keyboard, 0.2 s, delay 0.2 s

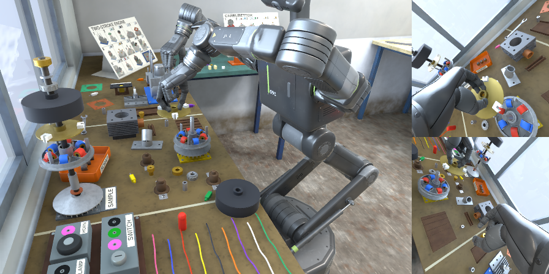R -110 350 1103, 0 100 -1, -63 0 -78, 11, tips 15 28 124, 15 65 125, 6 43 74, -10 40 66, -21 39 59. L -93 369 830, 0 100 -1, 98 0 17, 18, tips 15 -30 124, 24 -62 126, 6 -63 125, -10 -42 56, -22 -41 51. Base. Camera 555, 1 50 87, 100 -1 0

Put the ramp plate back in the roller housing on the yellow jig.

L> d11 f12 w5 e4 x15
